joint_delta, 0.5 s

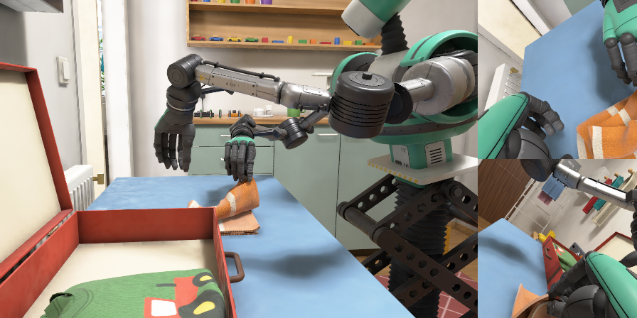R joints 54 38 -53 106 96 -42 -44, 487 52 105, 8 52 -85, 14 84 53, 0, tips 13 40 125, 22 54 127, 1 51 126, -13 47 121, -28 49 110. L joints 89 30 -63 65 92 -78 -43, 645 114 151, -1 7 -100, -29 96 7, 34, tips 15 -23 124, 21 -71 125, 4 -73 125, -12 -73 122, -28 -75 109. Torso joints 159. Base. Camera 630 948 304, -13 -98 -17, -99 13 1

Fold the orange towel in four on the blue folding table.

R457498529495551517430500t507542476i496473487m504487493r500500500l500500500 L528440447468452448495502t500502500i500499500m500501500r500500500l501500500 B500500500
